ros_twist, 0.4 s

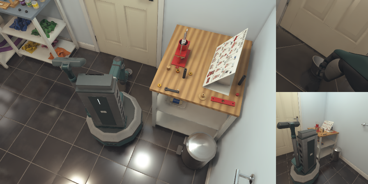R 590 -48 47, 40 7 -91, 88 -29 37, 0, tips 16 40 123, 20 53 125, 8 53 124. Base. Camera -856 -416 2125, 50 9 -86, 7 -100 -6

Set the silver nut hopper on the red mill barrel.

twist: {linear: {x: -0.001, y: 0.001, z: 0.086}, angular: {x: 0.00, y: 0.00, z: 0.00}}
gripper: {position: 0.000}
thumb: {thumb_x: -0.004, thumb_y: 0.000, thumb_z: 0.002}
index: {index_x: -0.001, index_y: -0.004, index_z: -0.002}
middle: {middle_x: 0.000, middle_y: 0.000, middle_z: 0.000}
cmd_vel: {linear: {x: 0.000, y: 0.000}, angular: {z: 0.000}}
